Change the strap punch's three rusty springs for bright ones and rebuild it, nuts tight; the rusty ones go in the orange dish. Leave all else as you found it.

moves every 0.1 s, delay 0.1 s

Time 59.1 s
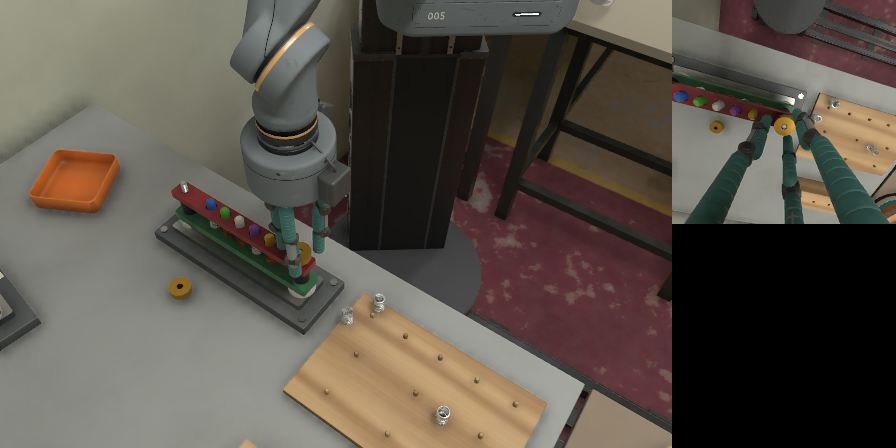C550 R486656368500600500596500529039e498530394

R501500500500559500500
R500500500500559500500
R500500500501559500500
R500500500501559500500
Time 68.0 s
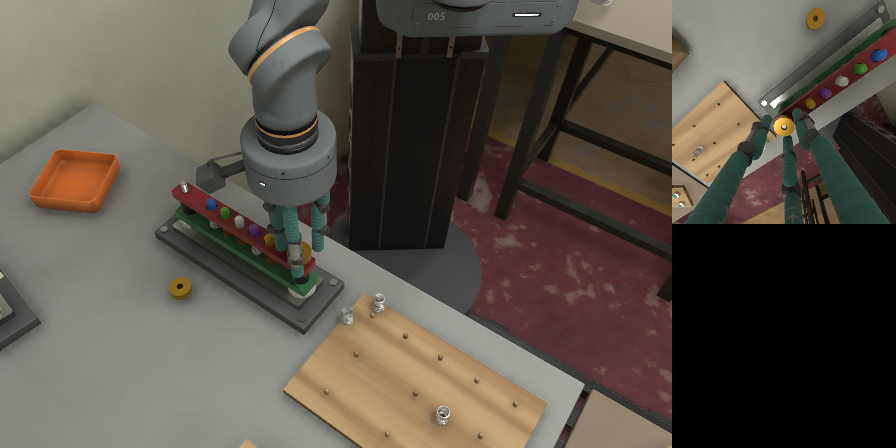C550 R486656368500600500418501557039e507532393

R500500499500501501500
hold
hold
hold
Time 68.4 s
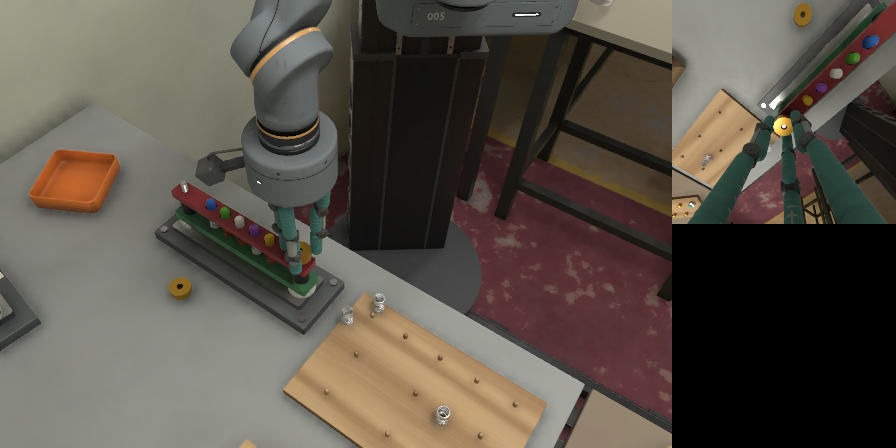C550 R486656368500600500422500562030e507532393

hold
R500500500500477500500
R500500500500453500500
R500500500499443500500
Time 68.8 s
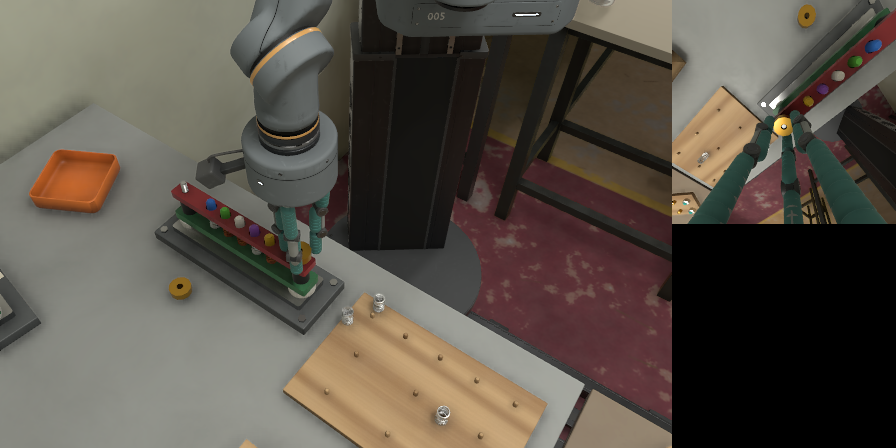C550 R486656368500600500414500551029e507532393

R500500500499442500500
R500500500500441500500
R500500500500441499500
R500500500500441499500
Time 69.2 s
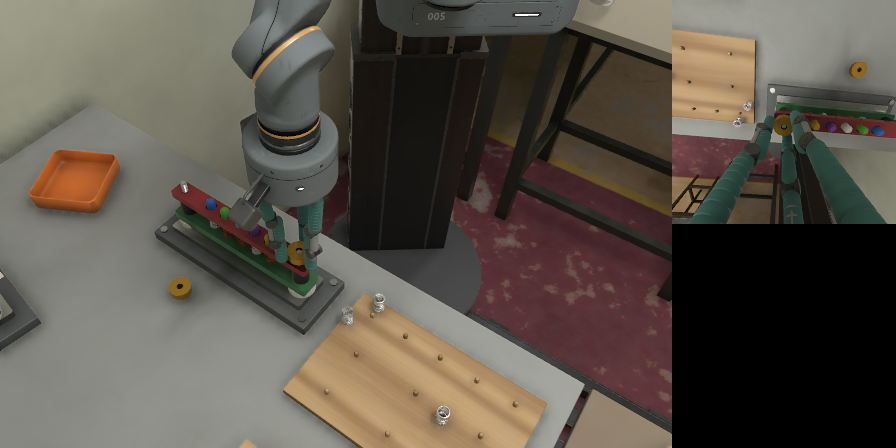C550 R486656368500600500406500467029e505531392

R500500500500440499500
R500500500500441499500
R500500500500442499500
R500500500500441499500
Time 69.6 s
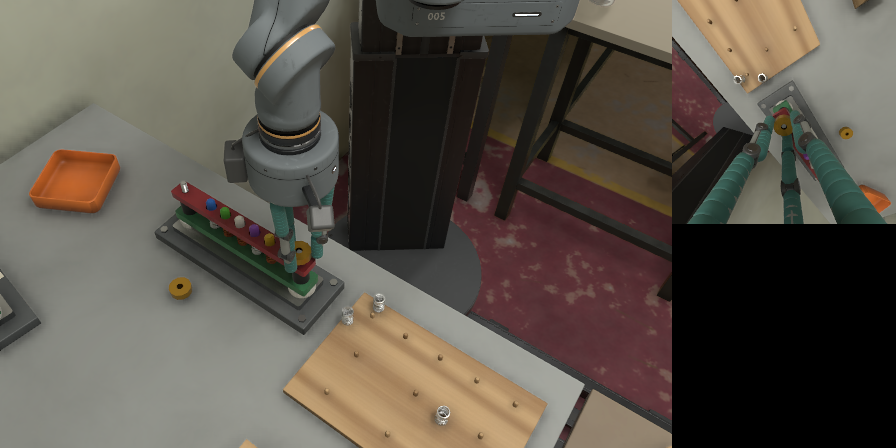C550 R486656368499600500467500406029e503530392

R500500500500441499500
R500500500500440499500
R500500500500441499500
R500500500500441499500
